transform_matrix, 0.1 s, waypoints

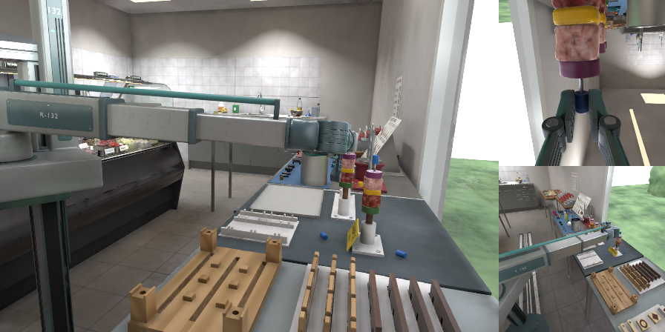R 611 749 1045, -34 93 -17, -94 -34 0, 13. Base. Camera 1110 -117 1167, -71 67 -20, 68 73 3
matrix: 0.058 -0.939 -0.338 0.611 -0.163 -0.343 0.925 0.749 -0.985 0.002 -0.173 1.045; gripper: 0.013
base: 0.000 0.000 0.000

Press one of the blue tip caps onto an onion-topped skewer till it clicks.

matrix: 0.057 -0.938 -0.343 0.611 -0.167 -0.347 0.923 0.749 -0.984 0.004 -0.176 1.037; gripper: 0.030
